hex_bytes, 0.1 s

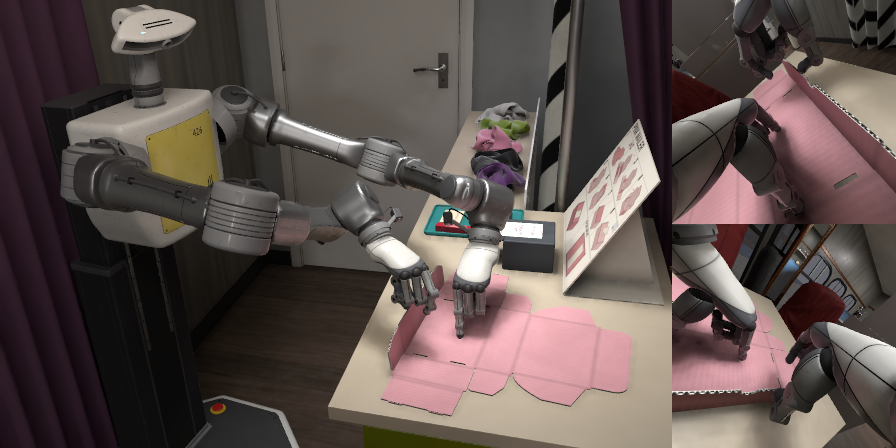R 108 663 1045, 14 97 -21, 54 -25 -81, 26, tips 15 22 121, 17 83 123, 7 47 80, -11 43 71. L 213 717 1097, 1 100 -2, 43 1 90, 74, tips 9 12 132, 14 -109 135, 7 -47 79, -11 -44 70. Base. Camera 1581, -3 41 91, 100 7 0

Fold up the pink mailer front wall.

82884A82A81381E795C7F8008008008008008008008008008008008008008008008008008006FA800800800800800800800800800800800800800800800
